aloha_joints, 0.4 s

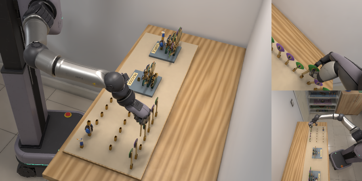R joints 123 81 52 67 -82 -50 8, 507 -548 153, 4 12 -99, 92 -38 -1, 1, tips 12 28 104, 14 46 105, 5 37 55, -9 34 50. Torso joints 766. Base. Camera 447 -1345 1015, 3 74 -67, 100 1 6
[2.149, 1.422, 0.913, 1.169, -1.423, -0.877, 0.135, 0.01, 0.012, 0.028, 0.104, 0.014, 0.046, 0.105, 0.005, 0.037, 0.055, -0.009, 0.034, 0.050, 0.766, 0.000, 0.000, 0.000]

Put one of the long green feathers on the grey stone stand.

[2.349, 1.523, 0.952, 1.659, -1.828, -1.156, 0.573, 0.00, 0.014, 0.039, 0.101, 0.016, 0.036, 0.101, 0.005, 0.037, 0.054, -0.009, 0.034, 0.048, 0.766, 0.000, 0.000, 0.000]
